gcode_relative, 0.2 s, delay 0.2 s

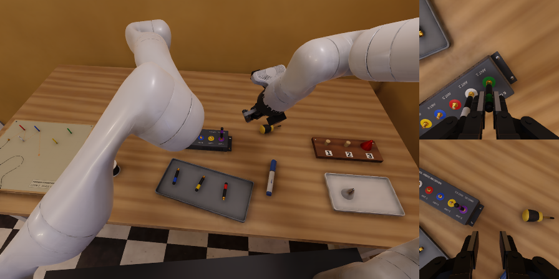R 500 -170 193, 44 17 -88, 35 -94 0, 27. L 570 108 101, 0 0 -100, 70 71 0, 9. Camera 50 -4 670, 61 -4 -79, -7 -100 0

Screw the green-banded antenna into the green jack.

T2 G91 G1 X0.0 Y0.0 Z0.0 A0.0 B0.1 C-16.1 S5.8
